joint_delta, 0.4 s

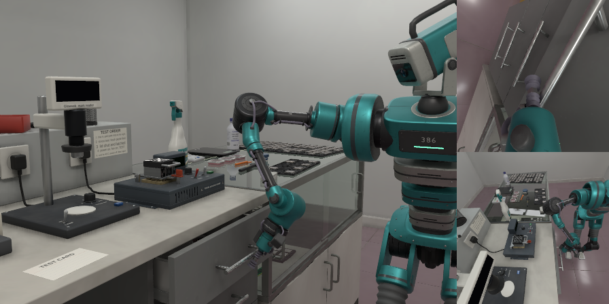R joints -41 119 25 119 -138 61 33, 353 -368 13, 34 -40 -85, 62 -58 53, 40. Torso joints 398. Camera 1288 130 458, -85 -51 -14, -52 86 0

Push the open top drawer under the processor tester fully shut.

R565432438451504461397500
